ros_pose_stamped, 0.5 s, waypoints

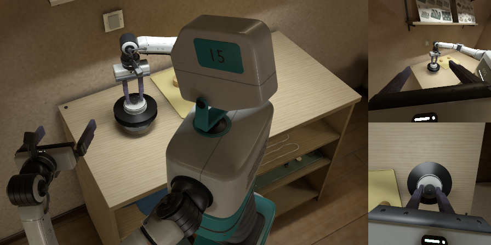R 517 -301 965, 1 0 -100, 73 68 1, 43. L 389 196 1316, 35 -89 -30, -89 -42 18, 128. Base. Camera -222 757 2114, 31 -63 -71, -90 -44 -1
right_pose: {position: {x: 0.5171, y: -0.3010, z: 0.9650}, orientation: {x: 0.399, y: 0.917, z: 0.004, w: 0.003}}
right_gripper: {position: 0.0428}
left_pose: {position: {x: 0.3891, y: 0.1962, z: 1.3155}, orientation: {x: 0.708, y: -0.386, z: 0.455, w: 0.377}}
left_gripper: {position: 0.1280}
base: {forward: 0.0000, left: 0.0000, turn_left: 0.000}

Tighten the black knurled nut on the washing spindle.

right_pose: {position: {x: 0.5172, y: -0.3011, z: 0.9650}, orientation: {x: 0.271, y: 0.962, z: 0.004, w: 0.003}}
right_gripper: {position: 0.0238}
left_pose: {position: {x: 0.3891, y: 0.1963, z: 1.3155}, orientation: {x: 0.708, y: -0.386, z: 0.455, w: 0.377}}
base: {forward: -0.0001, left: 0.0000, turn_left: 0.000}
